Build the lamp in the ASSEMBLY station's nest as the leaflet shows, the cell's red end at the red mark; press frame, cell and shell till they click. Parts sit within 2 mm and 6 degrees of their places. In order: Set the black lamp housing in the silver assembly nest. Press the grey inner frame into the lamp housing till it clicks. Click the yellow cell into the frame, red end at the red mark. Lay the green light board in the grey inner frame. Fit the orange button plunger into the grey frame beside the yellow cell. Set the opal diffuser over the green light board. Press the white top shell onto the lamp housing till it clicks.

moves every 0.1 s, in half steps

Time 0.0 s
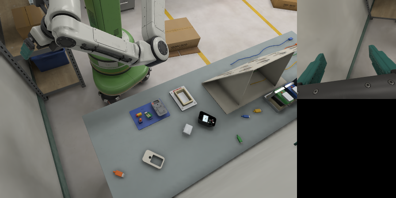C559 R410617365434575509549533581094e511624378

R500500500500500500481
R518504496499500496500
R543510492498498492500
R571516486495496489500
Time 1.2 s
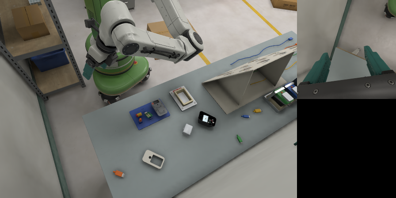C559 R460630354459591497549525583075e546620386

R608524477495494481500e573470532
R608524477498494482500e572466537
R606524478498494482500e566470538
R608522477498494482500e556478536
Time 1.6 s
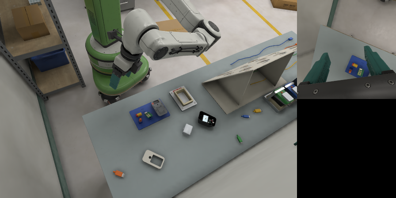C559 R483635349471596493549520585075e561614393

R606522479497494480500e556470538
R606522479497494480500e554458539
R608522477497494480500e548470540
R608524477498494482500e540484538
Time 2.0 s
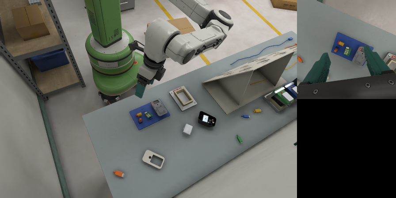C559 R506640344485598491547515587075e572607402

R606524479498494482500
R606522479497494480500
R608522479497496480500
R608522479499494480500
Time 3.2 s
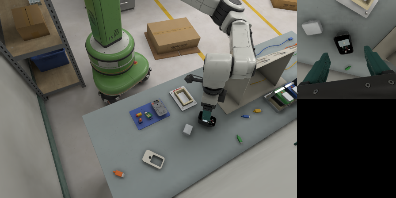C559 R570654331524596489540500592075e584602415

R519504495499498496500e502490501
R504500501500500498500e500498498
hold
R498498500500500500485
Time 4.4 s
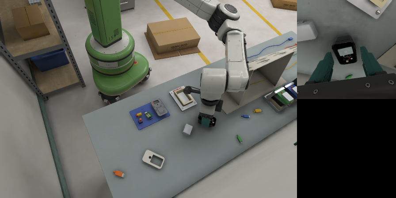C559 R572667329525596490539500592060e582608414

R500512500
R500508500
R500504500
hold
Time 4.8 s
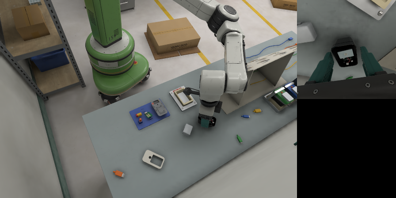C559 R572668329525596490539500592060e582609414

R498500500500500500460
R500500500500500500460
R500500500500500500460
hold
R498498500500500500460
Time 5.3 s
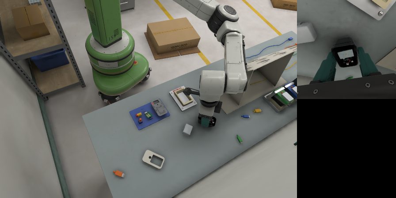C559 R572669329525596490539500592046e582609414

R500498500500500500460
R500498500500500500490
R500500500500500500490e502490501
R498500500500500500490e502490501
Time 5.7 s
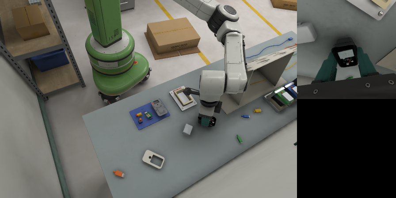C559 R571669329525596489539500592044e582609414

Re500498500
hold
hold
hold
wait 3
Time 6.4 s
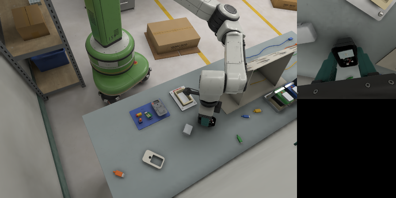C559 R571669329525596490539500592044e582608414

R500480502508524500500
R499462502516550500500
R493454506523574501500
R486460509530590503500e501462494
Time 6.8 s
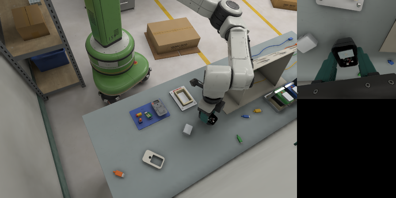C559 R571663330522597492567491574044e582604413

R480464513530598505500e498468490
R473472517528602506500e499476494
R468480520527602508500e500484498
R467484524525602509500e499486496
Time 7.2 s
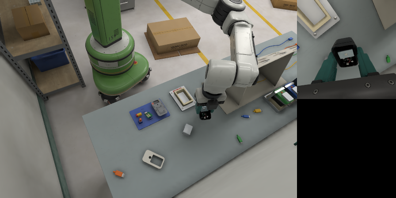C559 R565656334513599500599487497044e582599412

R465488525523602511500e500494500
R465492527522604513500e500498500
R468494530518604516500e503500503
R471494533517602519500e506496509
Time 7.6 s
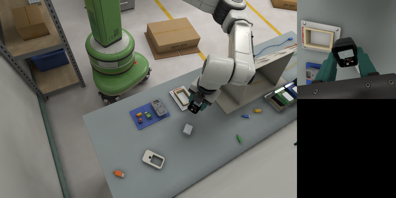C559 R558654340506600507570501428044e582598413

R473494535515602521500
R476492536511604522500
R482492539509602522500
R485494542508602525500e510506516
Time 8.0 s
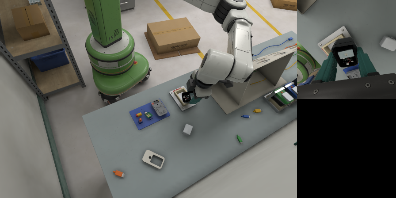C559 R553653348498599514500514401044e584599416

R487498540506602527500e510508518
R489502540505602530500e511510520
R490516535501602531500e508518517
R490524529499596531500e507504513
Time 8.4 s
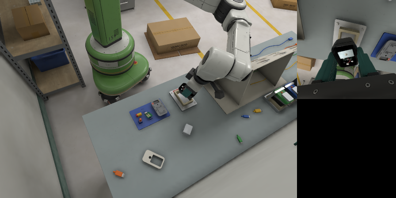C559 R550655356490597521430508429044e587601419

R494532518500572525500e504504507
R499530506499544515500
R500520500500520508500
R498506499499506502500
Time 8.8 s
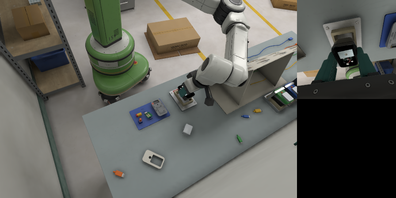C559 R550660357486596525412500452044e587603420

R500500500
hold
hold
hold
R500506498
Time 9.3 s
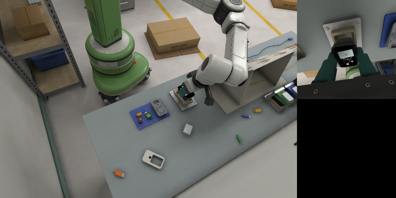C559 R550660357487596524412500452044e587603420

R500514498498500500500
R500518500
R500518502
R498518500
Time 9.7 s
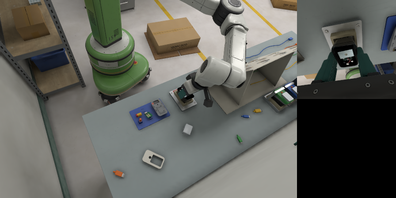C559 R550664357487596523412499452044e587605421

R500514500
R500508500
R500502500
hold
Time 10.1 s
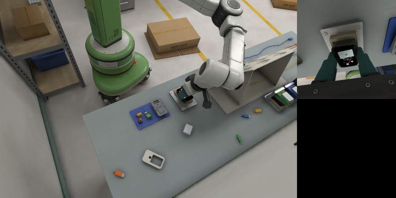C559 R550666357487596523412499452044e586607421

hold
R500500500500500498510
hold
R500500500500500500500
hold
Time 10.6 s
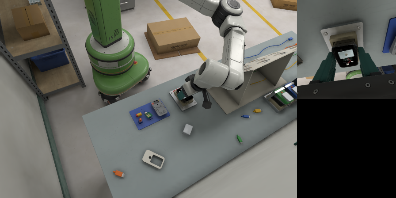C559 R550666357487596523412500452054e586607421

hold
R500498500
R500486500498500499500
R500462498493500497500
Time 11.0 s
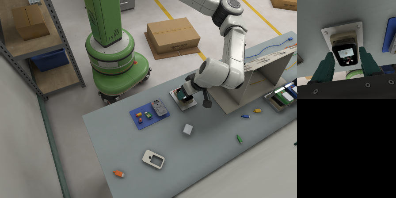C559 R550664357488597522412500452054e587606421

R492452494486500493500e511464512
R483460488476500487500
R473476482469500482500
R464490478465500481500
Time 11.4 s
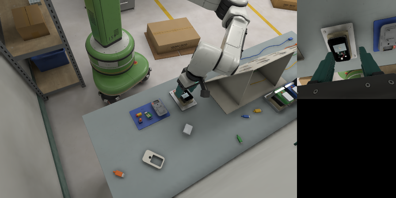C559 R546657354498600504412500452054e589600423

R460498477465500481500
R460502477467500481500
R460504477467500481500
R460506478465500481500
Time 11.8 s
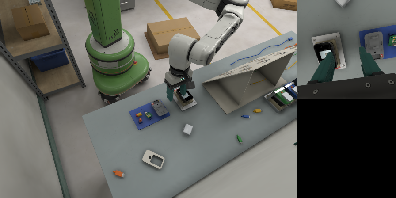C559 R537658349512597479412500452054e588598421

R462504478465500481500
R462504478465500481500
R460504478467500481500
R460504478467500481500
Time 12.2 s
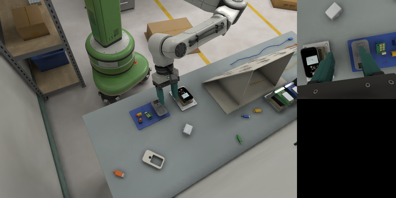C559 R529659344524586455412500452054e585598416

R460506478467500481500
R463510480465500481500
R472508486472500486500
R486502493486500493500
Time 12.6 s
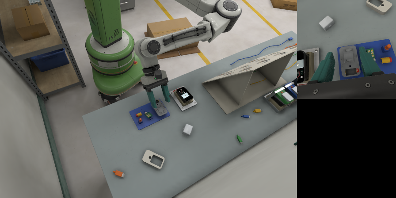C559 R522661340533571438412499452054e578601408

hold
R500500500
hold
R500508502
R499524502
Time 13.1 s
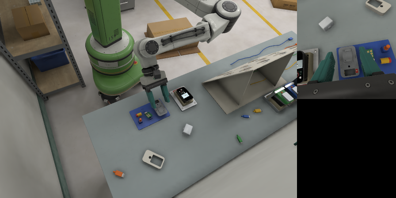C559 R522661340534571438412500452054e578601407

R499534502
R499530502
R498522500
R500514500
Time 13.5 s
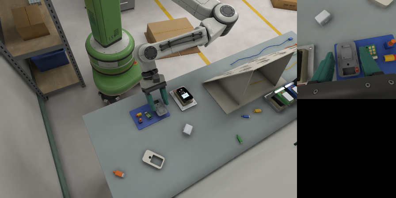C559 R522667341534571438412500452054e577605407

R500506500
hold
hold
R500500500502500500460
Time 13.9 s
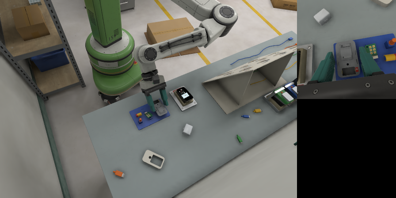C559 R522668341534571438412500452054e577606407

R500500500502500500460
R500498500500500498460
hold
hold
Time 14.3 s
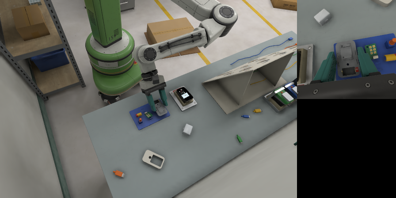C559 R522668341534571438412501452046e577605406

R500500500500500500460
R500500500500500500490
R500500500500500500490
R500500500500500500490
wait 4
R502478501e506476501
R507454504e512462506
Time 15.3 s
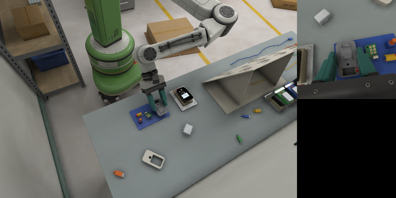C559 R522667341534571438412500452045e577604406

R528442516
R552448529
R570456537
R577468542
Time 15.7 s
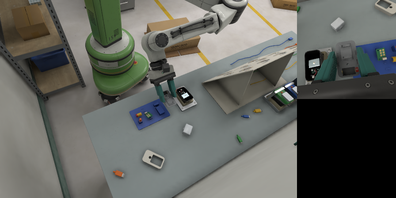C559 R532656346534571438412501452045e585595417

R580476543
R575484540
R561500533
R543520525
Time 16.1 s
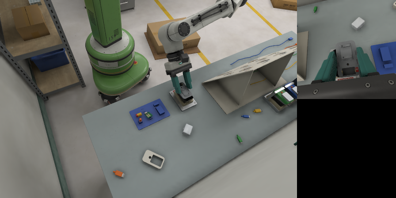C559 R547653354534571438412500452045e594590435

R524530513
R510530506
R500518502
hold
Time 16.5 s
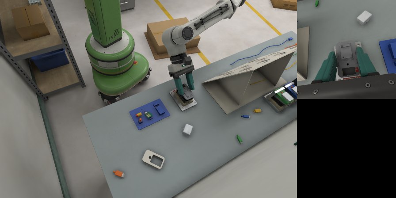C559 R551659356534571438412500452045e595593439

hold
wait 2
R500504500
R500508500
R500510500
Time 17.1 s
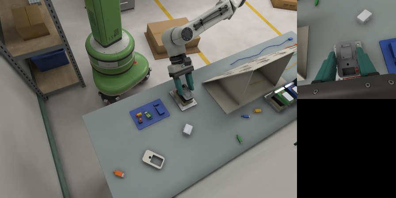C559 R551660356534571438412501452045e595594439

R500510500500500502500
R500512498
R500512498
R500512500
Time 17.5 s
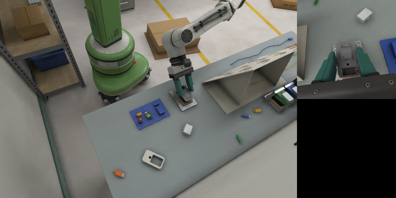C559 R551661356534570438412500452045e595595439

R501516498
R501520498
R501520498
hold
hold
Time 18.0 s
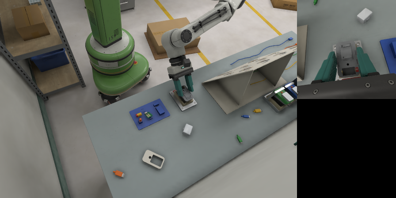C559 R551661356534570437412500452045e595595439

R500510500
R500500500
R499496502
R498492500
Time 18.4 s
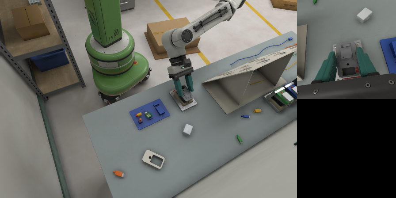C559 R550661356534571438412500452045e595595439

R500498500
R500506500
hold
hold
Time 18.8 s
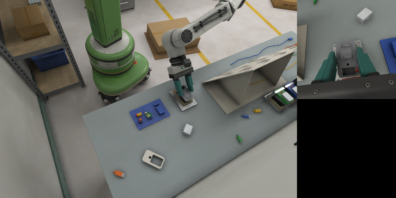C559 R551661356534571438412500452045e595595439

R498502500500500500510
hold
hold
hold
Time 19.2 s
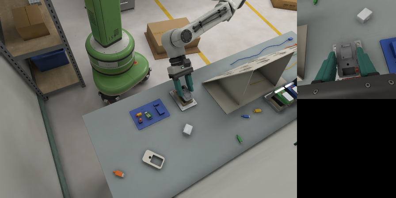C559 R551661356534570438412500452045e595595439

hold
hold
R500496500
R500474500
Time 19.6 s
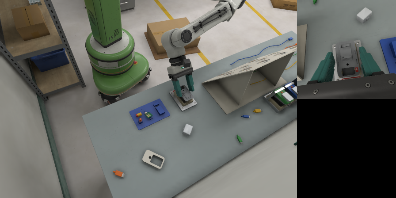C559 R550661356534571438412500452055e595595439

R495454497
R468452485
R439466469500502500476
R421488459
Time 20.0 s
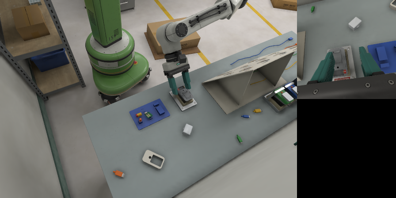C559 R542652352533571438412500453055e593590432

R414506456
R410514455
R410514455500502498500
R410516455
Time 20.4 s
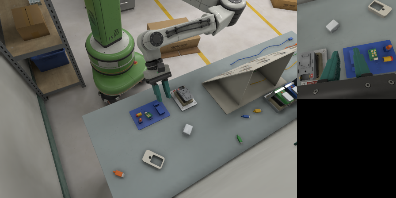C559 R523655342533570437412500453031e581596410

R412516457498502500500
R414516458
R421516461500502500500
R435524468
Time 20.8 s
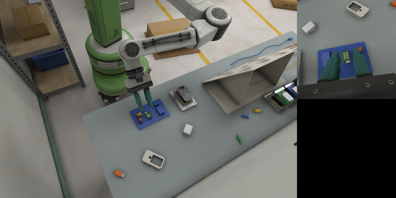C559 R505659333533570437411500454031e566601395

R454528478
R475518489
hold
R500500500
R500500500
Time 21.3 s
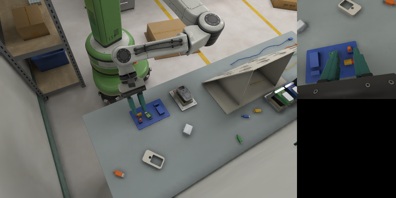C559 R501663331532570437411500454031e560604390

R500502500
R500512500
R500524500498502500500
R498526500
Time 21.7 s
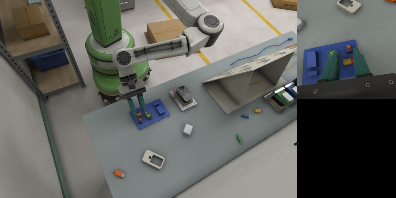C559 R501666331532570436411500455031e560606391

R498522500
R498516500
R500508500
hold
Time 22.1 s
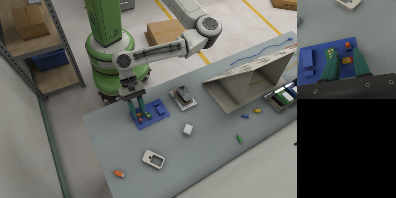C559 R500669331532570436411500455031e560608391

hold
R500500500500500500469
hold
hold
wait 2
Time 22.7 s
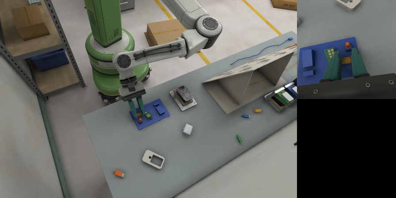C559 R500669331532570436411500455024e560608391

hold
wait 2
R505470503
R515444511
R543438527500498500500
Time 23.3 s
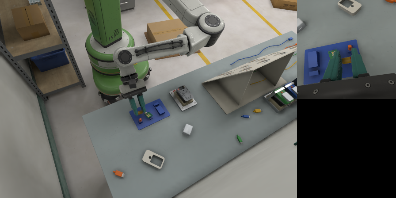C559 R502663332532570436411499455024e562604392

R570448543
R587460556e578460570
R592470559500498500500e576460581
R594476560e577464593
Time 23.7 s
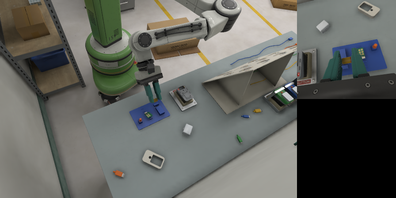C559 R519654343532570436411499454024e577596405

R594476560502498500500e573470602
R594476560e567472610
R591480557500498500500e555468614
R580496551500498500500e543480605
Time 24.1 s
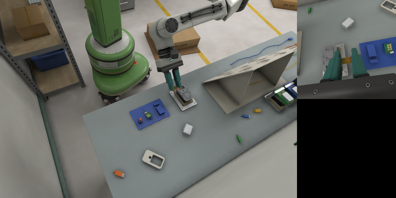C559 R539649356533570437412500453024e592589429

R563514541e531498587
R538528524e515510548
R514536509
R502522501
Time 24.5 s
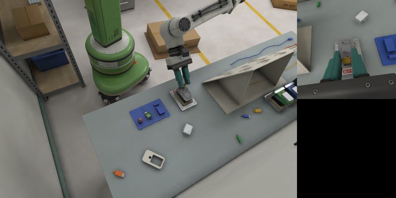C559 R548655361533570437412500453024e596591441

R500508500
R498500500500498500500
hold
hold
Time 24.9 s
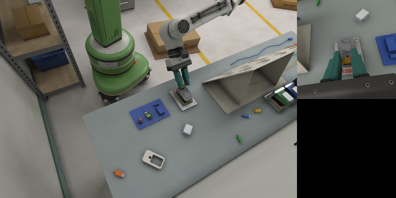C559 R548655361534570437412500452024e596592440

R500506500
R498512500
R498512500
R500510500
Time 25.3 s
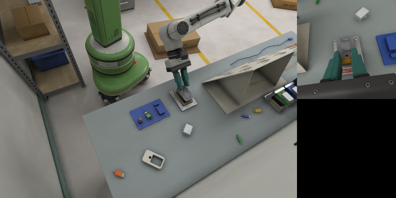C559 R547657361534570437412500452024e596593440

R502510500
R502510500
R500508500
R501512498
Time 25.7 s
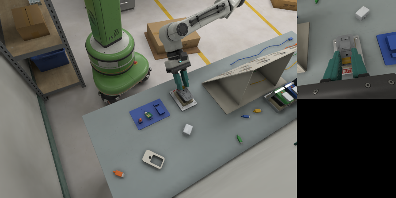C559 R548659361534570437412500452024e596594440

R501514498
R501514498
R501514498
hold
